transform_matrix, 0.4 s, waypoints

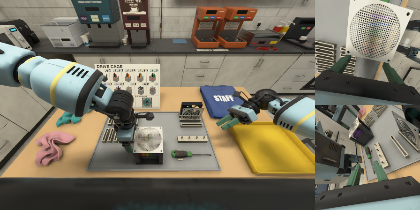R 403 -298 155, -30 81 -51, 82 -6 -57, 38. L 339 109 146, 0 0 -100, -100 0 0, 93. Base. Head 0 46. Camera 116 0 587, 69 0 -72, 0 -100 0
right matrix: 0.494 0.817 -0.299 0.403 0.586 -0.059 0.808 -0.298 0.642 -0.574 -0.508 0.155; gripper: 0.038
left matrix: 0.003 -1.000 0.001 0.339 -1.000 -0.003 -0.003 0.109 0.003 -0.001 -1.000 0.146; gripper: 0.093
base: 0.000 0.000 0.000
head: 0.002 0.803

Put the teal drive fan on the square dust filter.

right matrix: 0.286 0.942 -0.175 0.457 0.626 -0.046 0.778 -0.323 0.725 -0.333 -0.603 0.136
left matrix: 0.002 -1.000 0.001 0.339 -1.000 -0.002 -0.006 0.108 0.006 -0.001 -1.000 0.146
head: 0.004 0.803
